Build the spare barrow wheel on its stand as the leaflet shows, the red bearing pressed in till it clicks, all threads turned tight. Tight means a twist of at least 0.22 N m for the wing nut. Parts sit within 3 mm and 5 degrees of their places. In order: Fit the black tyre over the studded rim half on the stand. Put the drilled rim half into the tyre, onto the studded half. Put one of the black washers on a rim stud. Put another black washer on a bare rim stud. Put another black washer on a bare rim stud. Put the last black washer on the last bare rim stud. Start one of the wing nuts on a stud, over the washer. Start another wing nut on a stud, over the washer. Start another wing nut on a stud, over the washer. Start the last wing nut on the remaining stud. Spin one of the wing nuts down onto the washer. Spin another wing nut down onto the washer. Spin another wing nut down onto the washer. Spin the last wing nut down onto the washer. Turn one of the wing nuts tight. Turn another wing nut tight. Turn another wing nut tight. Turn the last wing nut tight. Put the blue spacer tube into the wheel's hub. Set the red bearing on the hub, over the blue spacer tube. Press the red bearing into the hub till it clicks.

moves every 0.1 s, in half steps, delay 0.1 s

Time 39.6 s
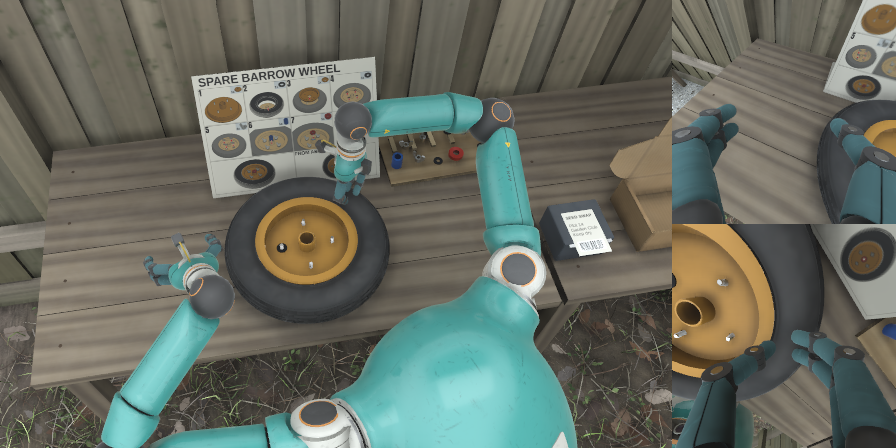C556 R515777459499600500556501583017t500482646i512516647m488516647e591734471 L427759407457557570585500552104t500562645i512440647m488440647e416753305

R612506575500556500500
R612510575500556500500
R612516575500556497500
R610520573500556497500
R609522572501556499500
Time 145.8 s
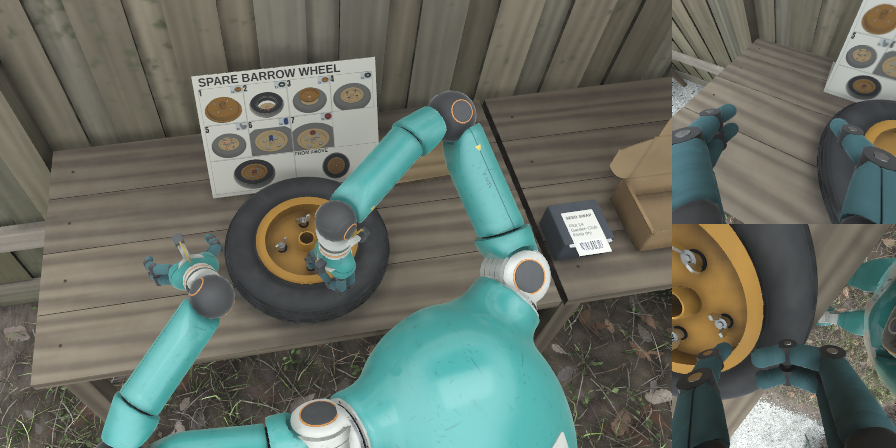C556 R502779399500600500570500429025t500444650i512488616m488486616e554709451 L427759407457557570585500552104t500562645i512440647m488440647e416753305

Rt500528501i500511513m500506511
Rt500515499i500509511m500505510
Rt500509497i500507509m500505509
Rt500508498i500506509m500505509
Rt500506497i500506508m500505508
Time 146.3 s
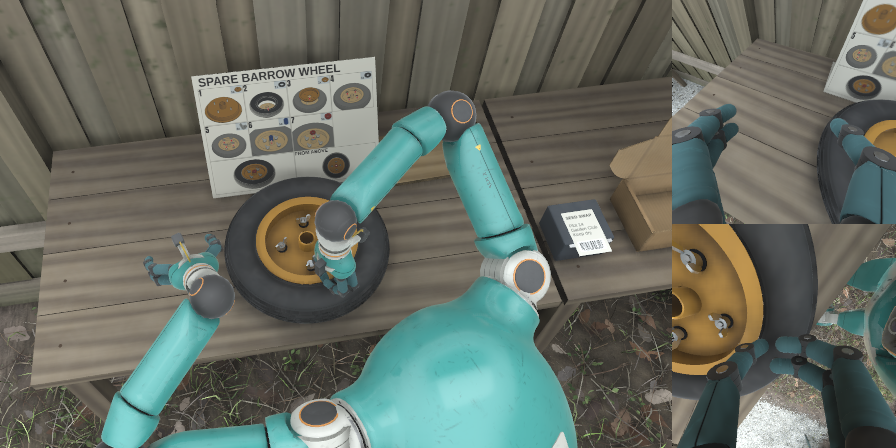C556 R502779399500600500570500429005t500476650i512502634m488494632e554709451 L427759407457557570585500552104t500562645i512440647m488440647e416753305

Rt500506497i500506508m500506508
Rt500506496i500507507m500506507
Rt500507495i500508506m500507507
R499500501499494501500t500503498i500507505m500505505
R493502513500460500500
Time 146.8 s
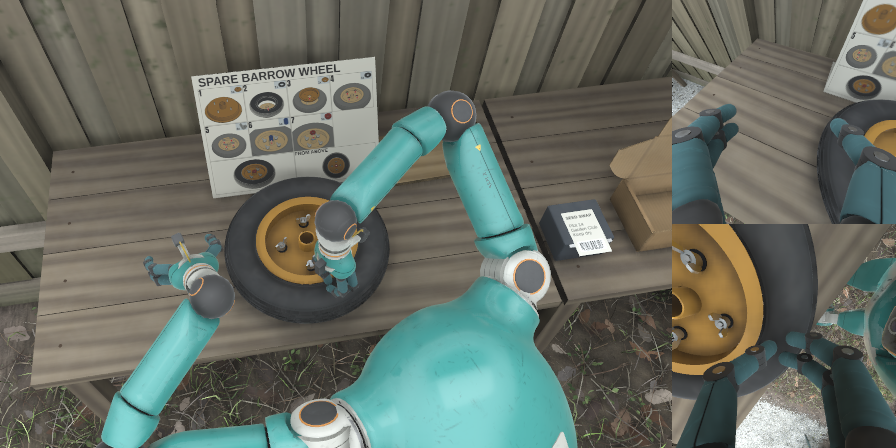C556 R501779399500600500571500430006t500485645i512513645m488503643e554709452 L427759407457557570585500552104t500562645i512440647m488440647e416753305

R487504527500426500500i500502502
R484506533500408500500
R484506533500402500500e499534521
R484506533501402501500
R484504533501402501500
